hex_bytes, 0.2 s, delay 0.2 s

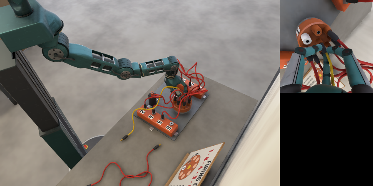R 181 1029 820, 50 81 -31, 68 -59 -43, 13, tips 0 -22 152, 8 5 148, -11 6 150. Base. Camera 1180, -6 77 64, 100 8 0

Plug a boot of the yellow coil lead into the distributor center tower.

8027FA7F9800800800B8180080080082680A8047EA8148007FD800802
